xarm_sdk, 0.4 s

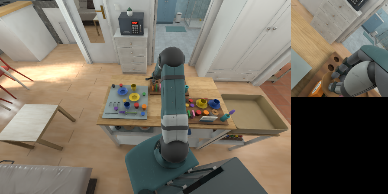R 643 -220 918, 2 -1 -100, 93 -38 2, 8, tips 15 35 125, 21 58 126, 4 59 125. Base. Head -24 53. Camera 8 143 1644, 55 -24 -80, -40 -91 0
arm.set_servo_cartesian([643.0, -219.7, 917.7, 178.7, -0.2, 67.7])
arm.set_gripper_position(75)
arm.move_thumb(15.2, 35.0, 124.8)
arm.move_index(21.4, 57.7, 125.6)
arm.move_middle(3.8, 59.1, 125.2)
base.move(0.0, 0.0, 0.0)
head.move(-23.8, 52.7)

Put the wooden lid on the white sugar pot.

arm.set_servo_cartesian([607.0, -317.1, 910.3, 178.9, -0.2, 58.5])
arm.set_gripper_position(0)
arm.move_thumb(16.8, 40.5, 123.2)
arm.move_index(20.5, 53.5, 124.0)
arm.move_middle(3.9, 57.7, 124.7)
